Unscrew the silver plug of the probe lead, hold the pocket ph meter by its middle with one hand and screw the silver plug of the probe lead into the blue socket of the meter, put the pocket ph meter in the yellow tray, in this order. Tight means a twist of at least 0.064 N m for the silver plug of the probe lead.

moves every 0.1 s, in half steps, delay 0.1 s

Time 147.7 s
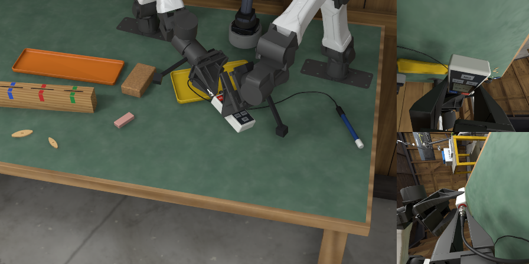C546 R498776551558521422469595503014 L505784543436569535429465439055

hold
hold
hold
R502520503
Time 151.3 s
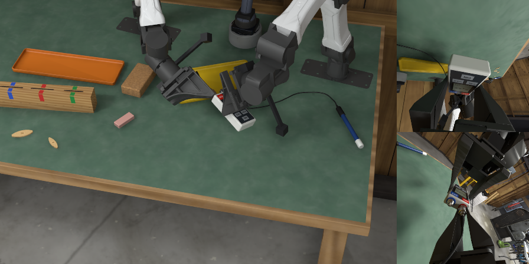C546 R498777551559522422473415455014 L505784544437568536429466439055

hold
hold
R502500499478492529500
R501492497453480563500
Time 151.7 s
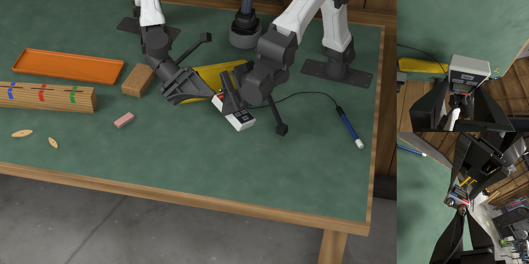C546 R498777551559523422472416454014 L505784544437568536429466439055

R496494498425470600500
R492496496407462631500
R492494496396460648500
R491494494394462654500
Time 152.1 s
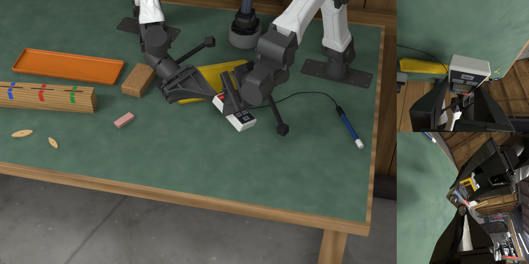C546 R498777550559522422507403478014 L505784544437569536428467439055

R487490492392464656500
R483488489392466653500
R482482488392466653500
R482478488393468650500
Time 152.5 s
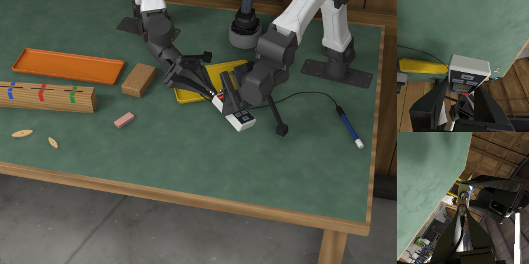C546 R499777550558522422563427526014 L505784544437569536428466439055

R478486493396466651500
R477492498396468651500
R479482497393468650500
R482470498388470649500
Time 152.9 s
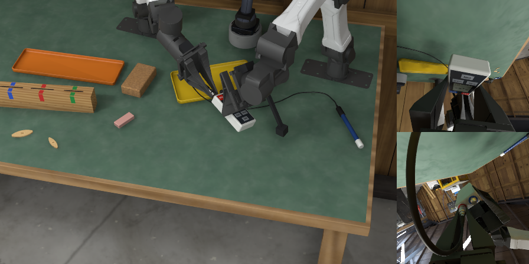C546 R499776550557522421582492557014 L505784544437569536428466439055

R484464498386470647500
R489460498385470646500
R493470497386468647500
R499480498389466648500
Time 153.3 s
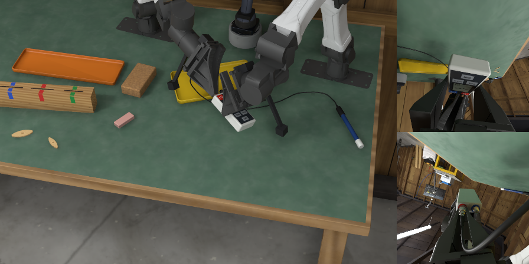C546 R499776551557522421554563556014 L505784544437569536428466439055

R503484501390466645500
R507486503392464641500
R508492502402464627500
R507500503414466610500
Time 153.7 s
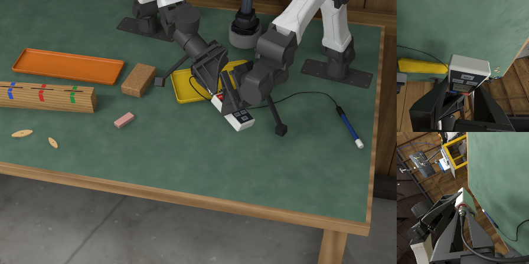C546 R499776552557522420497597524014 L505784544437568536428466439055

R504508502441474577500
R502518503465482549512
R505518504483488525500
hold
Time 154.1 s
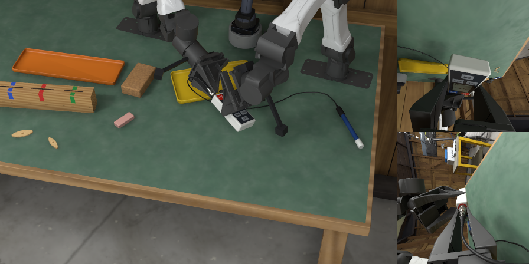C546 R499777552557521421461592496026 L505784544437569536428466439055

hold
R498512504502498499500
R497506502522508471500
R497500502546520439508
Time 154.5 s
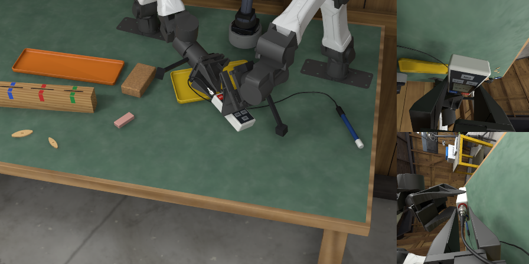C546 R499777552558521421459591494026 L505784544437569536428466439055

R497500507572530402500
R497496514595536375500
R499484517605540358500
R498482518611540349500
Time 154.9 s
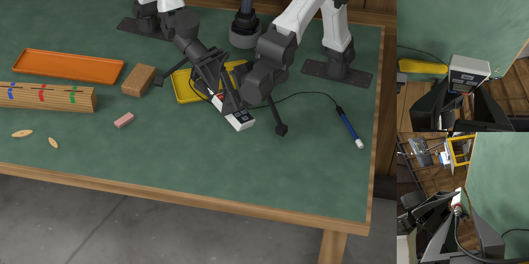C546 R499778553558522421493597522034 L505784544437569536428466439055

R502484518611538349500
R506486516611536349500
R509496511614536353500
R517498508612536354500
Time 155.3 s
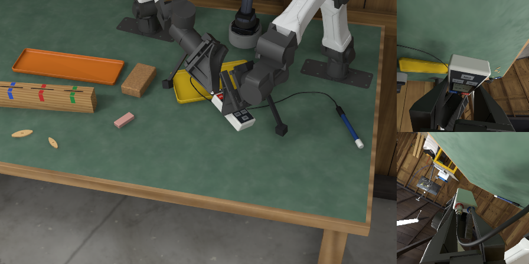C546 R497777554557522421553564556034 L505784544437568537428466439055

R519488504609534353500
R518482502606534353500
R517478496605532351500
R516478492604530352500
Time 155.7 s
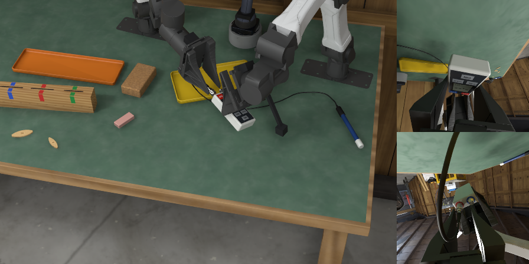C546 R498775554558520421581494558034 L505784544437568537428466439055

R516488494605532351500
R514494496605534354500
R512492492604534352500
R506492491604536352500
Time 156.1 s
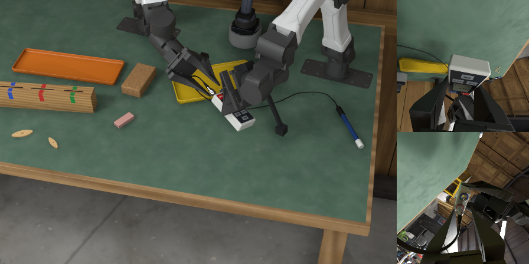C546 R498775553558521422563428527034 L505784544437568537428466439055

R501496490602536353500
R499502491600534357500
R500506493591534370500
R503510493577530389492
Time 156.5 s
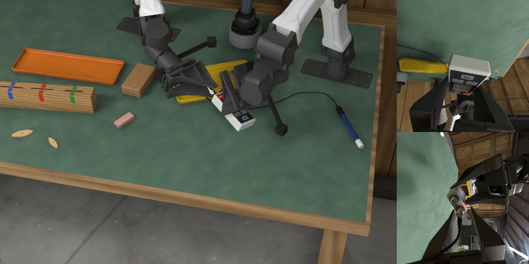C546 R499776552558521421511402482034 L505784544437568537428466439055

R502514496558522421500
R503518501537516451474
R503516501521508474500
hold
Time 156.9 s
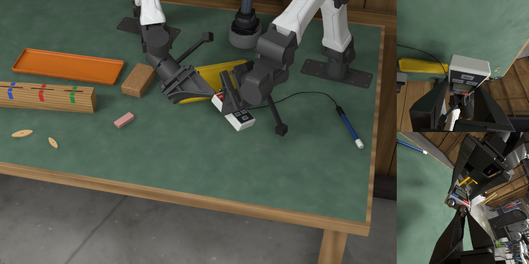C546 R499777552558522421474414457014 L505784544437568536428466439055

hold
hold
hold
R504504502478492529500
R503496501454480561500
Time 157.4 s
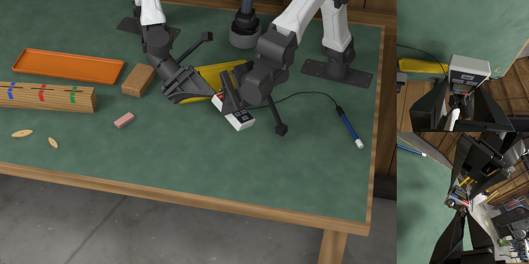C546 R499777552558522422471415455014 L505784544437568536428466439055

R500498500428470601500
R493502497410462632500
R492500496399460648500
R489500495396460655500
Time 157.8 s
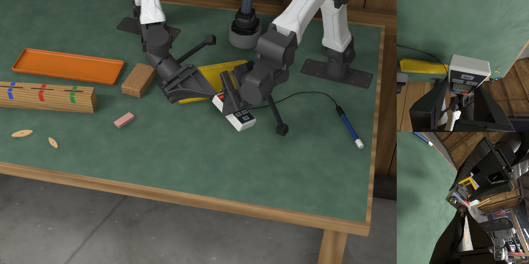C546 R499777551558521421499404473014 L505784544438569536428467439055

R486496493395462656500
R483492489394464654500
R480486487395466653500
R478482486397466652500
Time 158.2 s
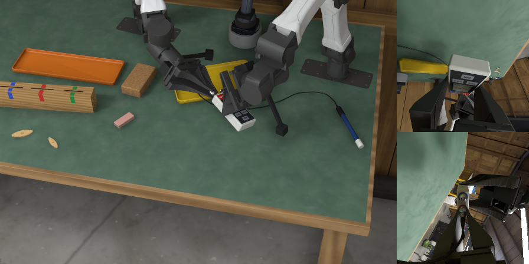C546 R499777551558522421558421520014 L505784544437569536428466439055

R476490492399466651500
R473496496400466653500
R476486497394468652500
R479474494390470652500
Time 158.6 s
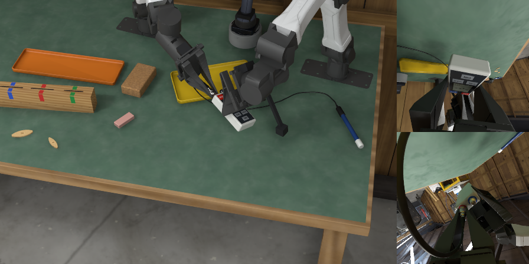C546 R499777551557523421582483555014 L505784544437569536428466439055

R483466497388470649500
R488462496388470649500
R491470497389468648500
R496480498392466648500
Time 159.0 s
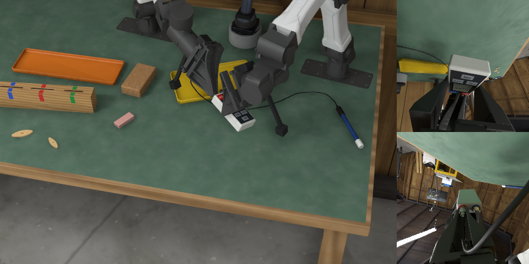C546 R498776551556522420560556558014 L505784544437569536428466440055

R500482500393466646500
R504482502395464642500
R506490501403466629500
R505496504417468610500
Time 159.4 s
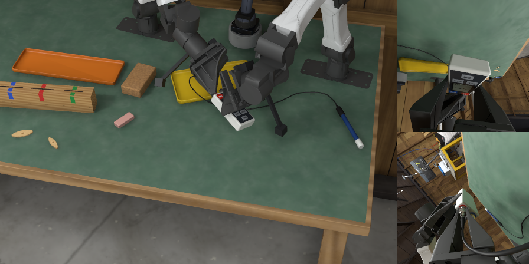C546 R498776552556522420504596529014 L505784544437568537428466440055

R502508503442476579500
R501516504467484551512
R502518503
R501518504493494514500
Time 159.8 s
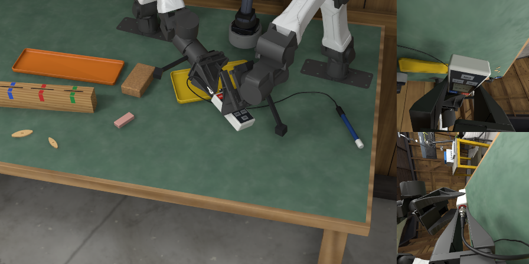C546 R498776552556521420462593498025 L505784544437568537428466440055

hold
R497514502502498499500
R497506502522508471500
R497500502545518437508
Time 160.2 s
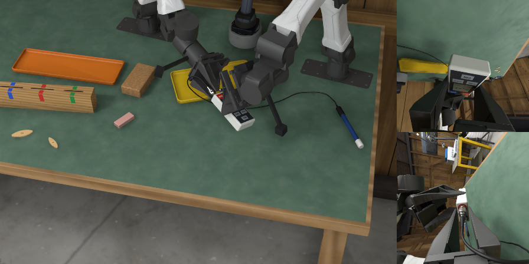C546 R498776552556522420458590495026 L505784544437568537428466440055

R496500508572530399500
R498498516592536372500
R498486518603540355500
R502486521609540349500
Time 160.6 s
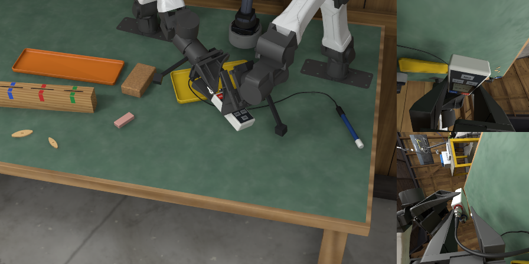C546 R498778553556523421485597517034 L505784544437568537428466440055

R506486520610538348500
R511488517610536348500
R512498511611536352500
R517506508612536354500
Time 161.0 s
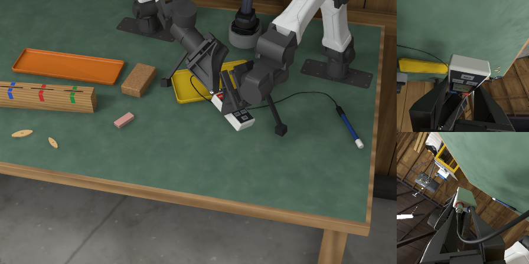C546 R497776555557522421547571553034 L505784544437568537428466440055

R521502506610534355500
R521494503609534353500
R519486497604532352500
R517482493602532351500
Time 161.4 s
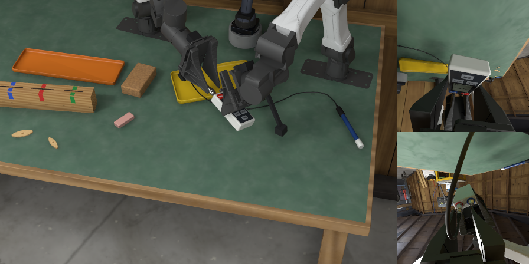C546 R498775554558521421580504560034 L505784544437568537428466440055

R516490494604534352500
R513492494604536352500
R511490491602536351500
R506490487601536352500
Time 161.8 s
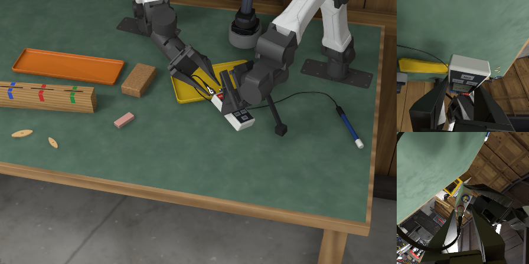C546 R498776554557522421569435532034 L505784544437568537428466440055

R501492487601536352500
R498498489599536356500
R498506494591534370500
R502512496577532389492
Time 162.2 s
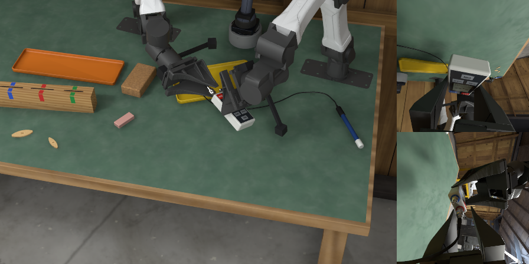C546 R499776552557521421518403487034 L505784544437568537428466440055

R502516499556524422500
R502520503536516452470
R502518503
hold
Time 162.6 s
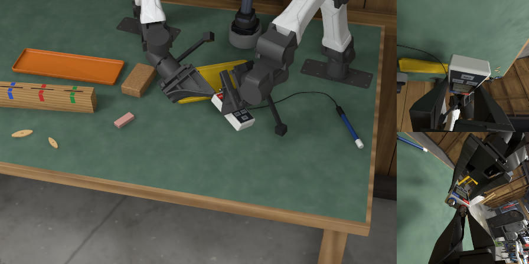C546 R499777552557522421476412458014 L505784544437568537428466440055

hold
R504518502505502497500
hold
hold
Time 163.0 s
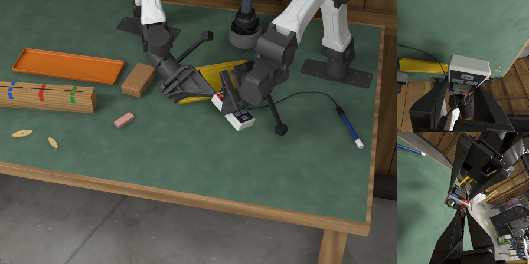C546 R499777552557522421471415456014 L505784544437568537428466440055

R504506502479490530500
R501498502454480564500
R498500501429468602500
R494502499410462632500
R493500497402458649500
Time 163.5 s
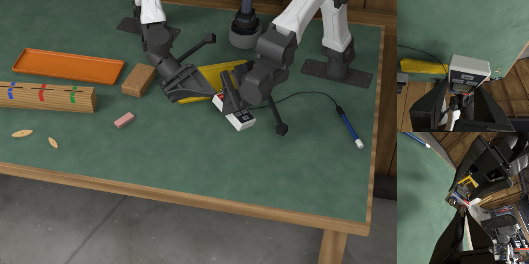C546 R499777552557521420492405469014 L505784544438569537428467440055

R491500494398460654500
R487496492396462655500
R483492489396464655500
R482486488397466652500
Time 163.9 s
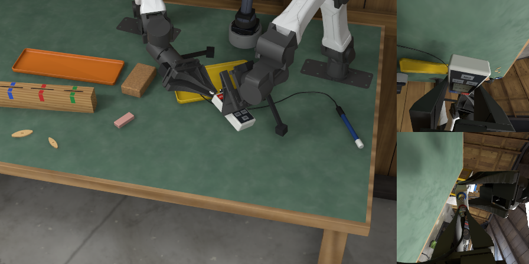C546 R499777552557521421552416515014 L505784544437569536428466440055

R481482489397466652500
R478490493400466653500
R474496498401466654500
R476486497397468652500
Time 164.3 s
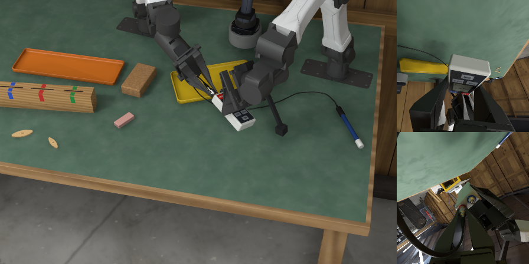C546 R498777552557522421582475552014 L505784544437569536428466440055

R478472495393468650500
R481466496390468649500
R486464497389468648500
R491472497392466648500
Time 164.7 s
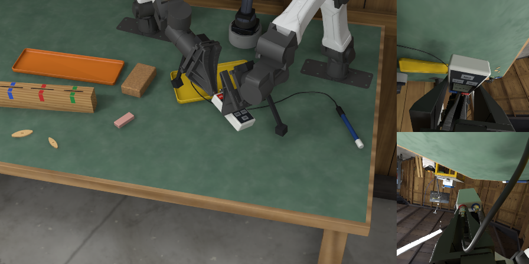C546 R498776552557522421565547560014 L505784544437568536428466440055

R496482498392466648500
R500484500394466647500
R506486501396464643500
R507492503406466630500
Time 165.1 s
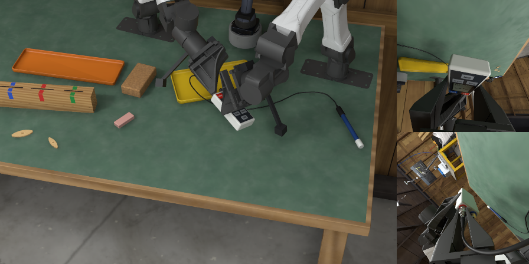C546 R498776553556523420511593534014 L505784545436568537428465440055

R506500506420468611500
R503510505443476581500
R501518504467484551512
R501520504483490528500
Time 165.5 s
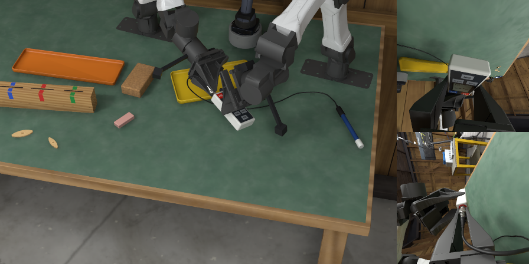C546 R498776553556522420464593501016 L505784545437568537428466440055

hold
hold
R499512503502498499500
R498504501521508470500
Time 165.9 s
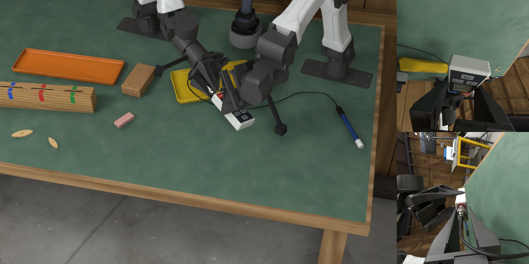C546 R498776553556523420457590496026 L505784545437568537428466440055

R498498501545518437508
R498498508571528400500
R500496514592536372500
R500486519603540355500
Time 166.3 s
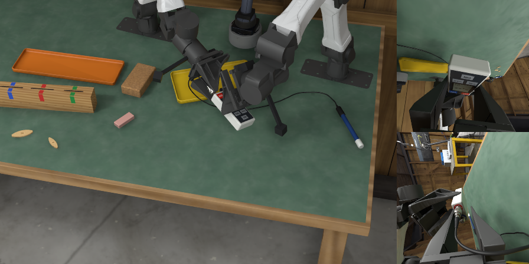C546 R498778553557523421477597512034 L505784545437568537428466440055

R502486521609540349500
R508486519609538349500
R511488517609536349500
R511498509611538352500
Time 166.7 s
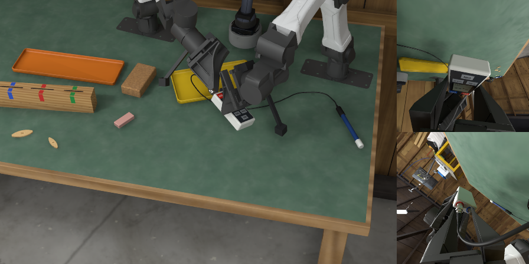C546 R498776555557522421539577550034 L505784545437568537428466440055

R514504507612538354500
R518500505609536353500
R518492502606536353500
R517484496604534352500
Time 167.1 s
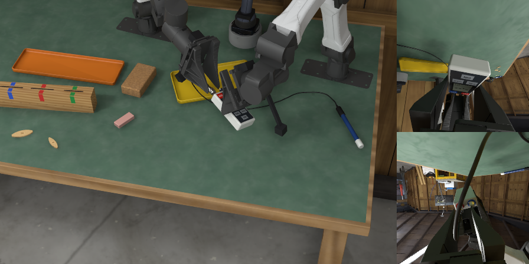C546 R497775555557521421579513560034 L505784545437568537428466440055

R516480492602532351500
R514486493602534351500
R513492494602536351500
R512492492601536352500
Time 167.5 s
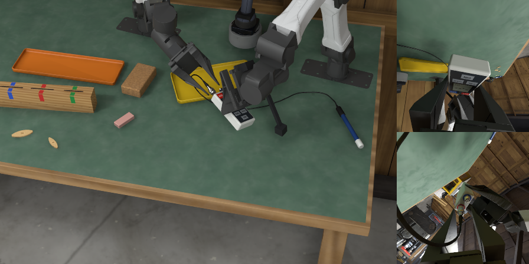C546 R497776555557522421573442536034 L505784545437568537428466440055

R508492490601536352500
R503496491599536353500
R499500491599536356500
R499506491590536368500
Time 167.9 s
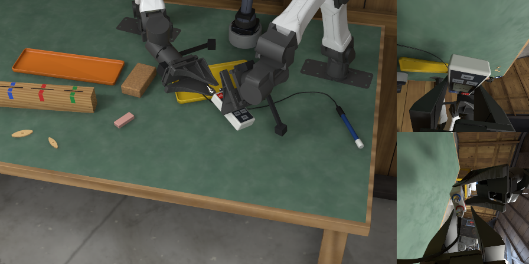C546 R498775553557521421526404493034 L505784545437568537428466440055

R502510492579532388492
R502514496558524421500
R503520501537516451473
R504518502
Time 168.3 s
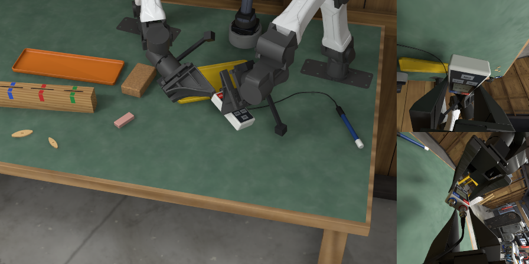C546 R499777552557523421479411459016 L505784545437568537428466440055

R505518504511506488500
hold
hold
hold
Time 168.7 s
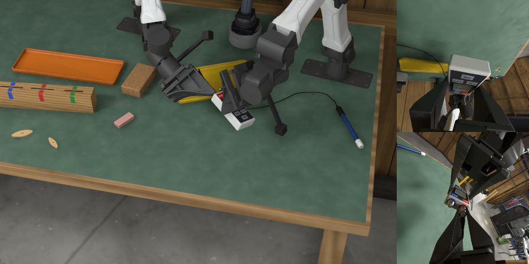C546 R499777552556523421471415456014 L505784545437568537428466440055

hold
R505506504479490530500
R502498503454478564500
R499500503429468602500
R494504499411460633500
R493502497402458649500
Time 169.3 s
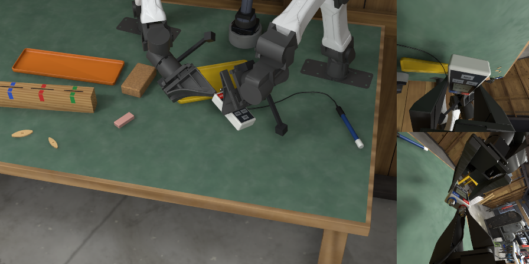C546 R499777552556522420486407465014 L505784545438569537427466440055

R492500496397458657500
R487496492397460657500
R484492491397462657500
R482486488398464654500
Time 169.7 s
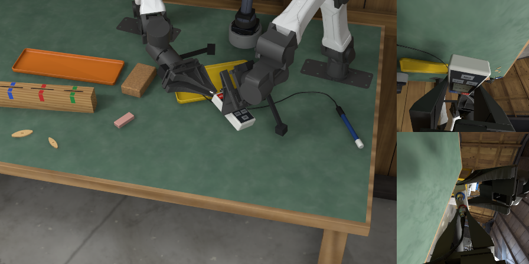C546 R499777552557522421546411508014 L505784545437569537428466440055

R481482489398464654500
R478488493401464652500
R474494498402464653500
R476484497399466651500
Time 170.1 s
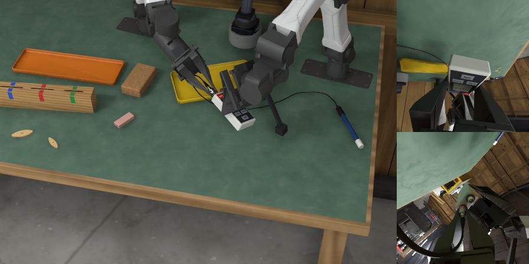C546 R498776552557523421581466548014 L505784545437569537428466440055

R479472494393468650500
R482466495390468649500
R486462497389466648500
R491472497390466649500
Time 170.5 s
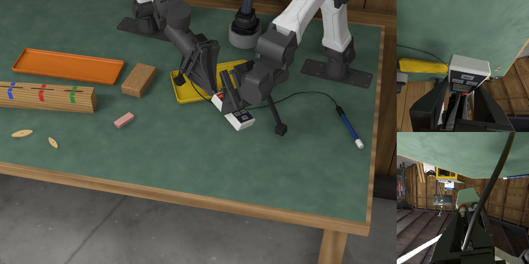C546 R498776552556523421570539560014 L505784544437568537428466440055

R495480496393464650500
R499482498394464647500
R504484499398462642500
R506490501406464630500
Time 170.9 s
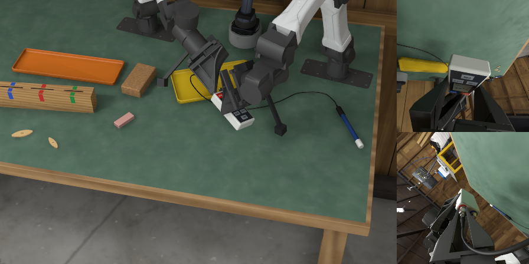C546 R498775553555523420519590539014 L504784545436568537428465440055

R507498503418466612500
R505508504443474581500
R502518503467482551512
R504520502
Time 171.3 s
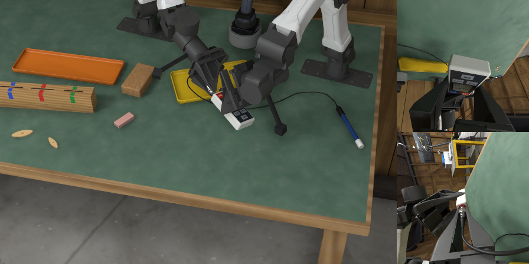C546 R498775553555523420467594504014 L505784545436568537428466440055

hold
R499518503498496508500
R498514504503500501500
R497504502522510471500
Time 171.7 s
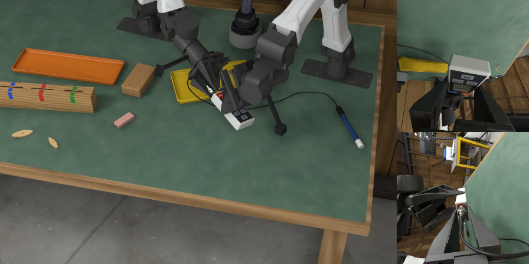C546 R498776553556523420457590496026 L504784545436568537428465440055

R496498505545520437508
R501498512571530400500
R502494518591536373500
R502488521601540356500
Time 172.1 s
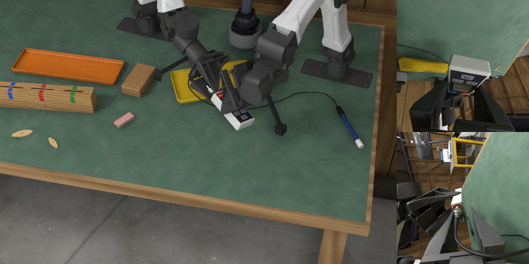C546 R498778553556524421471595508034 L504784545436568537428465440055

R502488521609542349500
R505488518609542346500
R508488516609540349500
R509494511610540351500
